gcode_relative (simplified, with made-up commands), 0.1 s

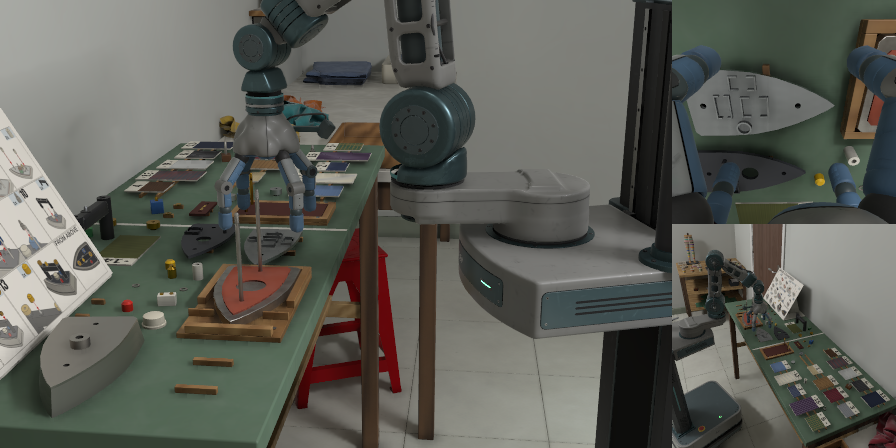R 440 -191 82, 1 1 -100, 90 43 1, 138, tips 0 -78 158, 78 0 157, 0 79 157, -78 0 158. Base. Camera 581 1165 493, -17 -94 -31, -98 19 -2

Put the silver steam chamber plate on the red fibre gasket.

G91 G1 X-0.5 Y-8.5 Z-3.0 A0.0 B0.0 C0.0 S138.6
